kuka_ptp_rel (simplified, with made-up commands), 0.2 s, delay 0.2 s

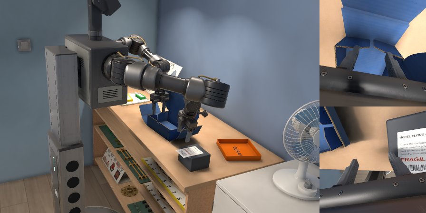R joints 84 56 -102 127 -61 -10 -20, 404 -268 925, 6 28 -96, -5 -96 -28, 69. L joints 89 15 -115 94 -65 -2 78, 511 131 882, 1 0 -100, 100 1 1, 60. Torso joints 798. Base. Camera -500 -1391 1629, 52 77 -36, 84 -54 6

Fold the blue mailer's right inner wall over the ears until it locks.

R: PTP_REL {A1 -2.26, A2 0.32, A3 1.53, A4 -5.72, A5 5.20, A6 -1.92, A7 -8.41}
L: PTP_REL {A1 0.01, A2 0.04, A3 0.01, A4 0.10, A5 -0.01, A6 -0.05, A7 0.05}
